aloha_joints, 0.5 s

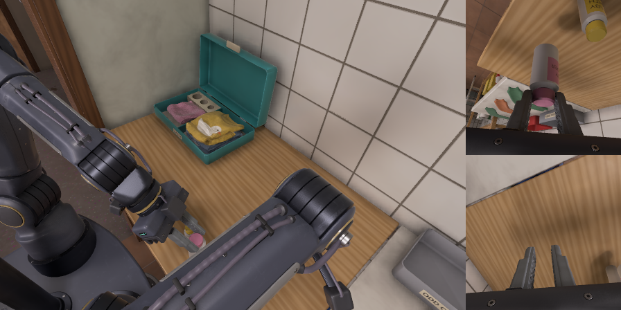R joints -21 -12 -26 97 -22 77 -74, 365 -362 211, 26 3 -97, -90 38 -23, 20. L joints -48 22 22 110 -34 33 28, 270 -191 163, 30 -56 -77, 88 47 0, 28. Torso joints 405. Base. Camera 125 -417 670, 52 48 -71, 70 -72 3
[-0.844, 0.375, 0.382, 1.920, -0.601, 0.575, 0.495, 0.26, -0.365, -0.203, -0.452, 1.695, -0.378, 1.341, -1.291, 0.18, 0.405, 0.000, 0.000, 0.000]

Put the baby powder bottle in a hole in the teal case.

[-0.846, 0.272, 0.318, 1.895, -0.604, 0.703, 0.597, 0.22, -0.365, -0.203, -0.452, 1.695, -0.378, 1.341, -1.291, 0.18, 0.405, 0.000, 0.000, 0.000]
